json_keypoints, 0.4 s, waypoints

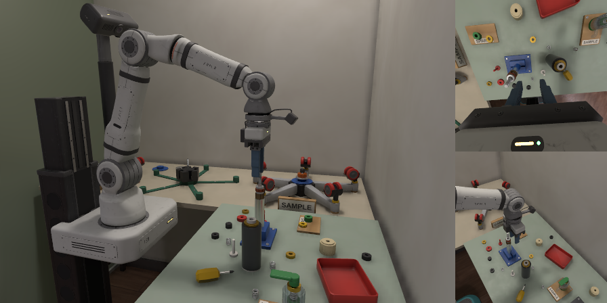R 528 -30 232, -1 -1 -100, 0 -100 1, 36. Camera 704 -822 465, -30 93 -22, 95 31 -1
{"arm": {"points": [529.3, -28.9, 351.5, 528.3, -2.1, 231.3, 528.5, -57.9, 231.7]}}

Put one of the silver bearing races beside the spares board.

{"arm": {"points": [524.3, 27.4, 345.2, 523.3, 54.8, 225.1, 523.5, -1.0, 225.4]}}
